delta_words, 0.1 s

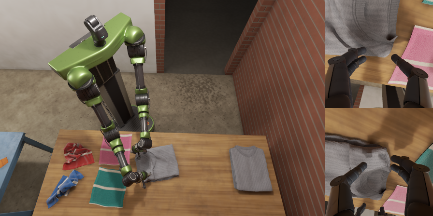R -139 1431 124, 2 100 -1, -91 1 -41, 54, tips 0 -36 145, 12 35 146, -12 35 146. L -182 1431 322, 1 100 -1, -99 1 -12, 56, tips 0 37 145, 12 -36 147, -12 -36 147. Base. Camera 2293, 0 89 46, 100 0 0

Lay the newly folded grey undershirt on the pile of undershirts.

R left 1 down 5 away 1 tipleft 1 open 1t500500500i500500500m500500500 L left 1 down 4 near 1 cw 1 tipleft 1 open 1t500500500i500500500m500500500 B500500500
